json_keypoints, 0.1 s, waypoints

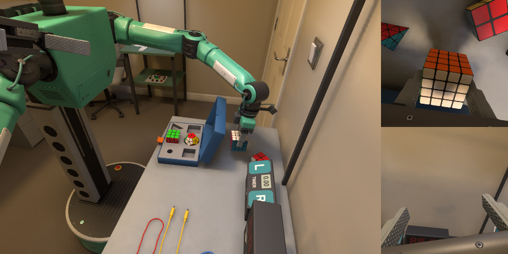R 439 -441 582, 100 -6 -7, -3 -93 36, 110. L 712 5 101, -13 -3 -99, 16 -99 1, 60. Base. Camera 680 -664 660, -19 77 -61, 97 23 -1
{"right": {"points": [319.5, -433.2, 590.6, 441.1, -380.1, 558.8, 436.8, -501.4, 605.3]}, "left": {"points": [728.5, 8.0, 220.0, 718.7, -34.7, 101.4, 705.9, 44.0, 100.9]}, "base": [0.0, 0.0, 0.000]}

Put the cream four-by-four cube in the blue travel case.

{"right": {"points": [319.7, -433.2, 590.4, 441.3, -380.1, 558.6, 437.0, -501.3, 605.3]}, "left": {"points": [737.6, 21.8, 319.8, 726.3, -17.9, 201.1, 714.3, 55.8, 201.0]}, "base": [0.0, -0.4, -0.001]}
